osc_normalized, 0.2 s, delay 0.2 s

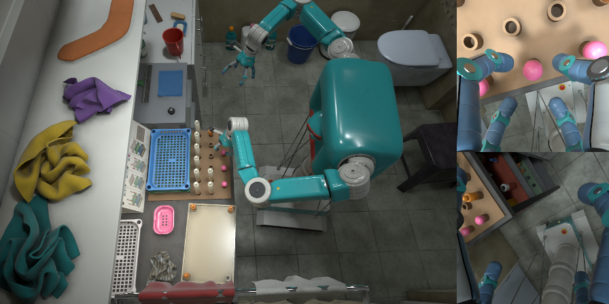R 456 -268 228, 32 21 -92, -90 -22 -37, 126, tips 0 -75 122, 58 0 123, 0 77 121, -58 0 123. L 493 48 96, 26 0 -96, 53 -83 15, 51, tips 0 32 123, 32 0 123, 0 -32 123, -33 0 123. Base. Camera 435 635 1316, 3 -42 -91, -100 -9 1

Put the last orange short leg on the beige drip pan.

[0.000, 0.000, 0.000, 0.000, 0.000, 0.000, -1.00, 0.000, 0.000, 0.000, 0.000, 0.000, 0.000, 0.000, 0.000, 0.000, 0.000, 0.000, 0.000, 0.161, -0.220, -0.011, -0.043, -0.045, 0.042, 0.19, 0.000, 0.000, 0.000, 0.000, 0.000, 0.000, 0.000, 0.000, 0.000, 0.000, 0.000, 0.000, 0.000, 0.000, 0.000]
